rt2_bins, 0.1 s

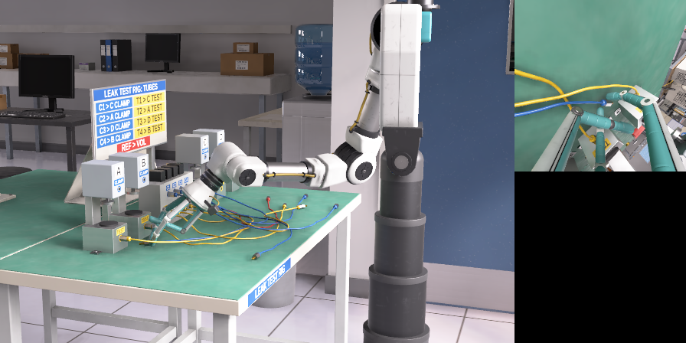R 626 -16 6, 63 24 -74, 69 26 67, 49, tips 0 53 154, 17 10 200, -17 10 200. Base. Camera -22 1854 562, 20 -96 -18, -98 -20 0

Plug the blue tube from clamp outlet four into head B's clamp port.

0 128 128 128 128 128 128 186 128 128 128 126 127 128 130 126 128 128 128 128
